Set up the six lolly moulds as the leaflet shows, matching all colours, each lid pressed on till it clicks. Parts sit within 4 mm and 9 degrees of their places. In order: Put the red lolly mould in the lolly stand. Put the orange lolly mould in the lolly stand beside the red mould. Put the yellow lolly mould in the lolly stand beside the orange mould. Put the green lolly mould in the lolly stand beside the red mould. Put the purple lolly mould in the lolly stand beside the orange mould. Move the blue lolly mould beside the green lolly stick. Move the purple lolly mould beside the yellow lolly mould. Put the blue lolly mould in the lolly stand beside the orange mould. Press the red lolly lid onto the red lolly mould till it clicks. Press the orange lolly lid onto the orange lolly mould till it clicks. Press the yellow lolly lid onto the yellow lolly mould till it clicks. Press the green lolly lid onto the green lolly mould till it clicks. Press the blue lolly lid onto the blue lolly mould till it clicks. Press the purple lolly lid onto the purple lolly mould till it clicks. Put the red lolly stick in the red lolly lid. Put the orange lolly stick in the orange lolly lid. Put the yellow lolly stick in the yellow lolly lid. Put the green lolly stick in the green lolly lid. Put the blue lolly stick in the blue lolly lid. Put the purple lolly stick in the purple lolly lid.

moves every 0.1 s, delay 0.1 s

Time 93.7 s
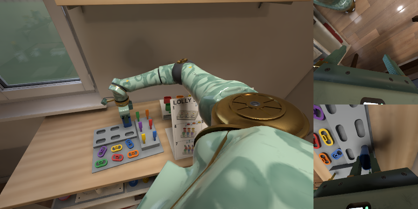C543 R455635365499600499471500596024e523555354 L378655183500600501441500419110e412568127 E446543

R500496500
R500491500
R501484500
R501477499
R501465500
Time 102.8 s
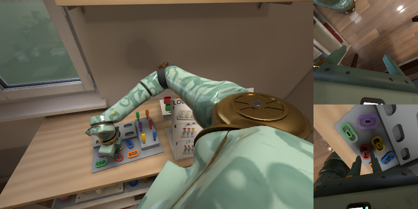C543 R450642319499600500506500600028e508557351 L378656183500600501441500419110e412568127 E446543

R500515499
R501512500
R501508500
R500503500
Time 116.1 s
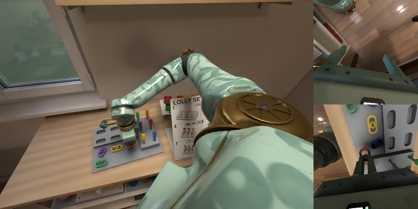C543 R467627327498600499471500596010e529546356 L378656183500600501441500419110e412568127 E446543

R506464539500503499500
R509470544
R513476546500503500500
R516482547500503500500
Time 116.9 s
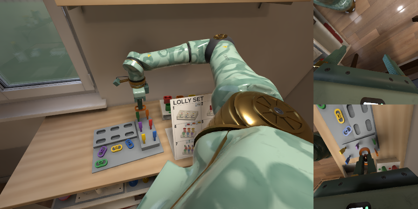C543 R478606364499600499478501598010e549536355 L378656183500600501441500419110e412568127 E446543

R532504543501503500500
R533507541500503500500
R535509539500503500500
R538510537501503499500
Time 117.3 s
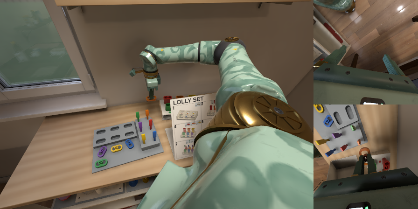C543 R492607383498600499483501599010e557538352 L378656183500600501441500419110e412568127 E446543

R540511534501503499500
R542512532501503500500
R543513529
R544514526501502500500
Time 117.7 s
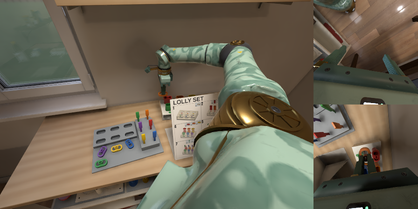C543 R509612398499600500488500599010e562540351 L378656183500600501441500419110e412568127 E446543

R544514521
R543514517
R534512510500500500500
R525509505
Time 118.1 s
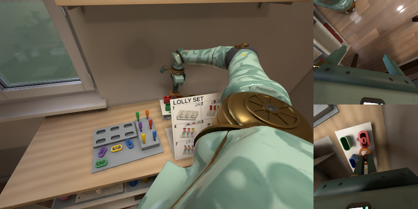C543 R528618407498600500489500599010e565542349 L378656183500600501441500419110e412568127 E446543

R515507502
R507505501
R503503500
hold
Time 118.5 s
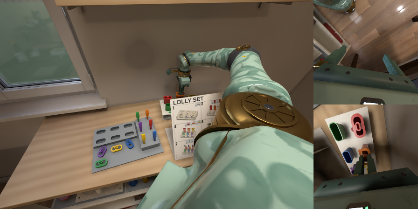C543 R536622409498600500489500599010e567542348 L378656183500600501441500419110e412568127 E446543

hold
hold
hold
R499503500
R499507499
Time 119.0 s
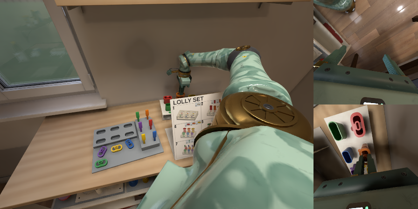C543 R536622409499600500489500599010e567542348 L378656183500600501441500419110e412568127 E446543

R500510499
R500510500
R500510500
R500510500
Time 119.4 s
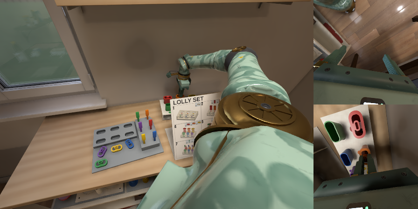C543 R536627409499600500489500599010e565543349 L378656183500600501441500419110e412568127 E446543

R500509499
R500510499
hold
R501510500
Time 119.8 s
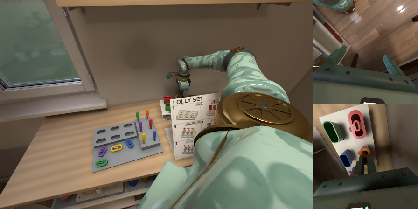C543 R536628410498600501490499599010e565544350 L378656183500600501441501419110e412568128 E446543

hold
R501510500
hold
R501506500
R501502500
R501497500
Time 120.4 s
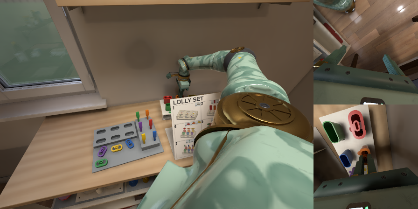C543 R536628409498600501489499599010e565544350 L378656183500600501441500419110e412568127 E446543

R501492500
R500491499
R500493499
hold
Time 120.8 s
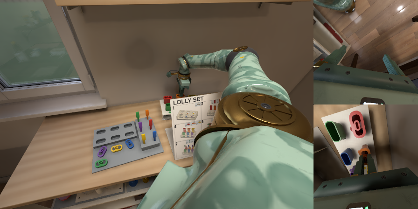C543 R536625409499600500489499599010e566543349 L378656183500600501441500419110e412568127 E446543

hold
R500499500
hold
hold
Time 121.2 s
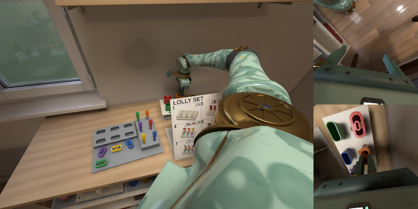C543 R536625409499600500489500599010e566543348 L378656183500600501441500419110e412568127 E446543

R500503500
R500507500
R500507500
R500505500
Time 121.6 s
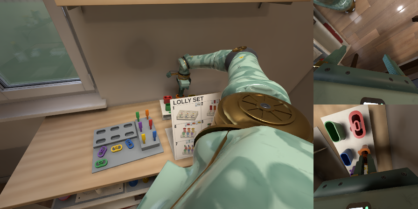C543 R536626409499600500489500599010e566543349 L378656183500600501441500419110e412568127 E446543

R500503499
hold
hold
hold
R500500500500500500517
